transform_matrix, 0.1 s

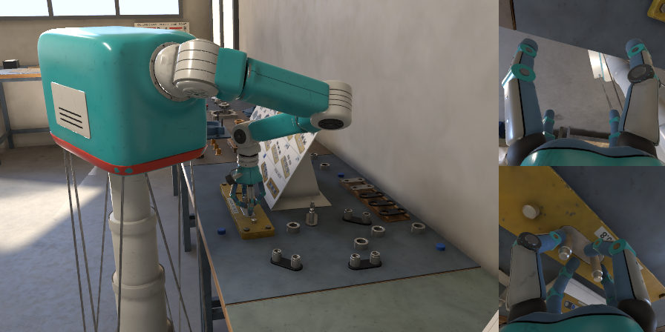R 292 -141 41, -1 1 -100, 52 86 0, 59, tips 0 -35 123, 13 0 117, 0 37 123, -13 0 117. L 324 228 142, -1 0 -100, 50 -87 -1, 126, tips 0 73 123, 73 0 123, 0 -73 123, -73 0 123. Base. Camera -523 -1038 597, 64 69 -34, 74 -68 -1
right matrix: -0.855 0.518 -0.008 0.292 0.518 0.855 0.008 -0.141 0.011 0.003 -1.000 0.041; gripper: 0.059; thumb: 0.000 -0.035 0.123; index: 0.013 0.000 0.117; middle: 0.000 0.037 0.123; ring: -0.013 0.000 0.117
left matrix: 0.867 0.498 -0.010 0.324 0.498 -0.867 0.001 0.228 -0.008 -0.006 -1.000 0.142; gripper: 0.126; thumb: 0.000 0.073 0.123; index: 0.073 0.000 0.123; middle: 0.000 -0.073 0.123; ring: -0.073 0.000 0.123
base: 0.000 0.000 0.000

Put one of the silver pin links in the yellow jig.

right matrix: -0.855 0.518 -0.008 0.292 0.518 0.855 0.008 -0.140 0.011 0.003 -1.000 0.041; gripper: 0.062; thumb: 0.000 -0.038 0.123; index: 0.015 0.000 0.117; middle: 0.000 0.039 0.123; ring: -0.015 0.000 0.117
